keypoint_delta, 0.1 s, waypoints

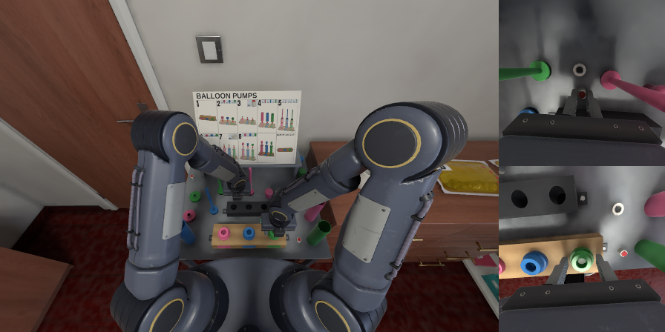R 94 670 225, -1 100 0, 100 1 1, 53. L -50 718 401, 0 98 17, 100 0 0, 16. Base. Camera 743, 0 78 63, 100 0 0

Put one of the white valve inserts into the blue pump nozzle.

R499491500500499500500499500 L500500501483501497516501498 B501500500
